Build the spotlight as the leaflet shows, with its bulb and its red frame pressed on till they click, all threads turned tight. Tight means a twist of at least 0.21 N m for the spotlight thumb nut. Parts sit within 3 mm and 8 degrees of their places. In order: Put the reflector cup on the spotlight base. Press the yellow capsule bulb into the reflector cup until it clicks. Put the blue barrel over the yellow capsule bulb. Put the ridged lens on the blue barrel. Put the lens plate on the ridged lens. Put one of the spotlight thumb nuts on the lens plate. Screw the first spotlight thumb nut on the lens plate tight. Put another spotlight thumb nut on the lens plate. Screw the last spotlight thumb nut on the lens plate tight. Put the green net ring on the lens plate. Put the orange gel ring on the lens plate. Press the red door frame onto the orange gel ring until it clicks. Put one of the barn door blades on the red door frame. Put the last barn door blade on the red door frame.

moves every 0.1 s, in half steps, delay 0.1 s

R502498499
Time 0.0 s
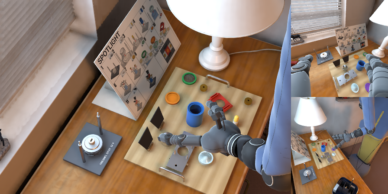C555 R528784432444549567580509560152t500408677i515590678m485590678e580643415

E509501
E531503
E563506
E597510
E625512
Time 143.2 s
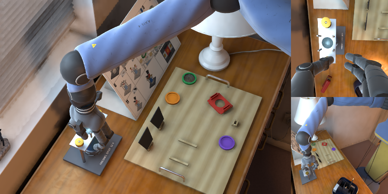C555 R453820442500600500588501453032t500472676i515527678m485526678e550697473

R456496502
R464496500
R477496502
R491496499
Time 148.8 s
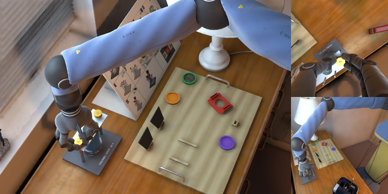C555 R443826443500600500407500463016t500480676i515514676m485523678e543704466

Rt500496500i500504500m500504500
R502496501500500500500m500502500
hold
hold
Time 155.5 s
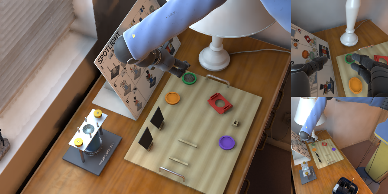C555 R523831533541572556573511432070t500453676i515545677m485546676e561688482

R536564536499482480500e511588502
R530570527500486486500e508592498
R516556513e498572492
R506538499
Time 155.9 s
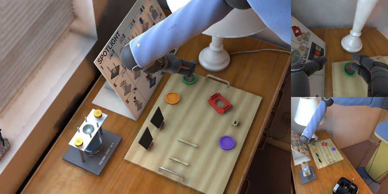C555 R530845541544567560581499441070t500453676i515545677m485546676e563702482

R499514494
hold
hold
R501508498
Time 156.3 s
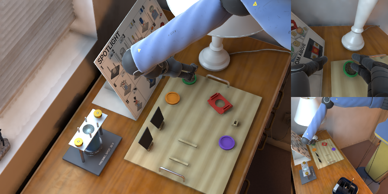C555 R530848540543567560581500442070t500453676i515545677m485546677e562708481

R500518500
R501526496e498542492
R500524488e511544498
R504514472496500502500
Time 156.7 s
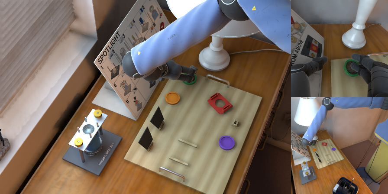C555 R530853540543567560581500442070t500453676i515545677m485546676e562711480

R502502456495500504500
R500496445494500506500
R501496443494500506500
R503496444494500506500
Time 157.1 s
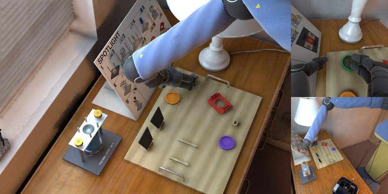C555 R530854531541570558581500442070t500453676i515545677m485545676e565712482

R503496444492500505500
R503498444492500505500
R503496444493500503500
R501496443493502503500e500496500
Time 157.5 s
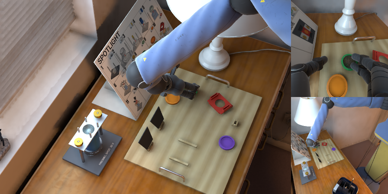C555 R530854520538575555582500442069t500453676i515545677m485545676e568710485

R500496445494502506500e492488497
R500496445494500506500e494486498
R503496444492500505500
R503498444492502505500
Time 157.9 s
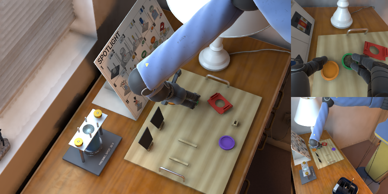C555 R530854509536578551582501442070t500453676i515545677m485545676e568706485

R502498446492502505500
R503498444492500505500
R503496444494500506500
R503496444495500504500
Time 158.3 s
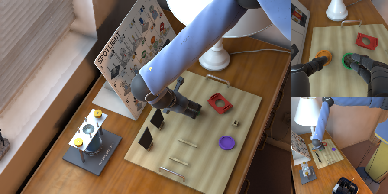C555 R530855497533582547582500442070t500453676i515545677m485545676e569706486

R502498446493500503500
R499498454493500503500
R501496465495502504500
R503496481
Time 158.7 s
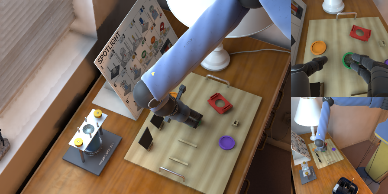C555 R530855487531584544582500442070t500453676i515545677m485545676e570706486

hold
hold
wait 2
R499488497e497496498
R502478497497498501500e504482505
